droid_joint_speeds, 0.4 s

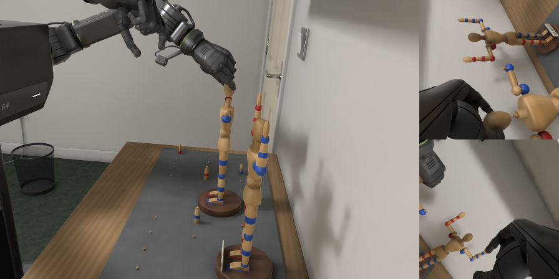R joints 146 45 -116 113 77 -65 53, 539 -169 456, 38 -18 -91, 91 25 33, 18, tips 13 18 105, 13 61 105, 5 36 62, -9 34 55, -18 33 50. L joints 117 25 -107 92 61 -61 16, 645 73 349, 53 48 -70, -67 74 0, 14, tips 13 -20 105, 13 -56 105, 5 -37 55, -8 -36 49, -18 -34 45. Torso joints 671. Base. Camera 769 -742 538, -18 91 -38, 97 22 6

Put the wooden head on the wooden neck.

[0.00, 0.00, 0.00, 0.00, 0.00, 0.00, 0.00, 0.77, 0.000, 0.000, 0.000, 0.000, 0.000, 0.000, 0.000, 0.000, 0.000, 0.000, 0.000, 0.000, 0.000, 0.000, 0.000, -0.01, -0.01, -0.03, 0.03, -0.07, -0.02, 0.04, 1.00, 0.000, 0.000, 0.000, 0.000, 0.000, 0.000, 0.000, 0.000, 0.000, 0.000, 0.000, 0.000, 0.000, 0.000, 0.000, 0.000, 0.000, 0.000, 0.000]
